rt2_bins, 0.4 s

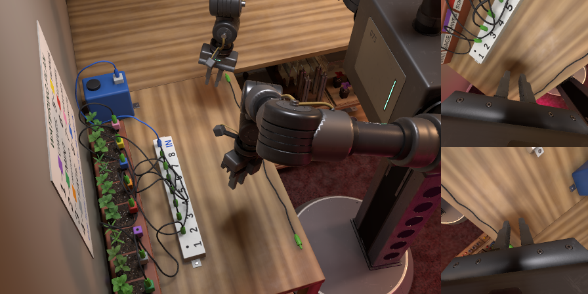R 484 -321 138, 22 1 -97, 92 -32 21, 19. L 484 77 157, 20 8 -98, -82 -53 -21, 19. Camera 631 745 1196, -10 -60 -79, -99 17 -1

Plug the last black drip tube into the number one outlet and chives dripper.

0 98 91 114 84 149 150 210 74 160 104 167 161 106 210
